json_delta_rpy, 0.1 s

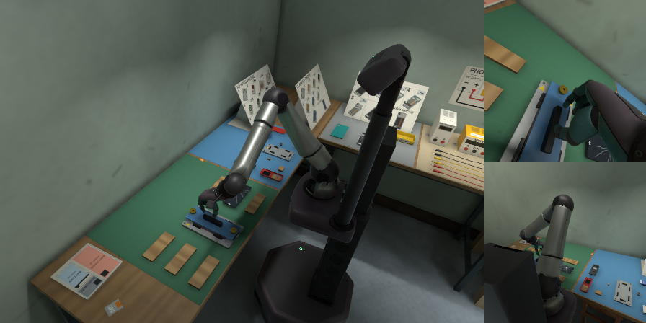R 436 299 78, -1 0 -100, 98 -21 -1, 22, tips 14 21 124, 15 72 125, 7 43 74, -10 41 67, -21 39 60. Base. Camera 15 1042 1012, 29 -73 -62, -91 -40 5

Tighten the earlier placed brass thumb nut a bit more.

{"arm": {"position": {"x": 16.4, "y": -1.7, "z": -2.7}, "rotation": {"roll": 0.0, "pitch": 0.1, "yaw": 6.3}}}
